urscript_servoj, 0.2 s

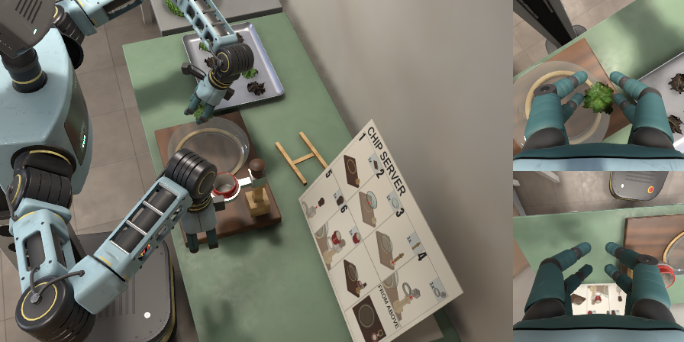R joints 142 77 -122 125 -70 99 130, 362 -300 200, 0 1 -100, -12 99 1, 18, tips 19 -17 131, 19 17 131, -19 17 131, -19 -17 131. L joints 107 27 -110 96 -57 98 131, 378 122 115, -44 19 -88, 38 93 1, 29, tips 19 23 131, 19 -23 131, -19 -31 131, -19 31 131. Torso joints 667. Base. Camera 394 -864 1200, 8 58 -81, 99 -13 1
servoj([2.4759, 1.3467, -2.1307, 2.1834, -1.2290, 1.7310, 2.2641]) # right
rq_move(213) # right
set_thumb([0.019, -0.017, 0.131]) # right
set_index([0.019, 0.017, 0.131]) # right
set_middle([-0.019, 0.017, 0.131]) # right
set_ring([-0.019, -0.017, 0.131]) # right
servoj([1.8741, 0.4745, -1.9263, 1.6688, -0.9960, 1.7188, 2.2907]) # left
rq_move(188) # left
set_thumb([0.019, 0.023, 0.131]) # left
set_index([0.019, -0.023, 0.131]) # left
set_middle([-0.019, -0.031, 0.131]) # left
set_ring([-0.019, 0.031, 0.131]) # left
set_torso([0.667])
set_base([0.000, 0.000, 0.0000])

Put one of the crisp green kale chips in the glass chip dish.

servoj([2.4765, 1.3484, -2.1304, 2.1848, -1.2300, 1.7300, 2.2639]) # right
set_thumb([0.019, -0.018, 0.130]) # right
set_ring([-0.019, -0.016, 0.131]) # right
servoj([1.8241, 0.3164, -1.8983, 1.6534, -0.9568, 1.6260, 2.4429]) # left
set_index([0.019, -0.022, 0.131]) # left
set_middle([-0.019, -0.027, 0.131]) # left
set_ring([-0.019, 0.027, 0.131]) # left
set_base([0.000, 0.000, 0.0002])
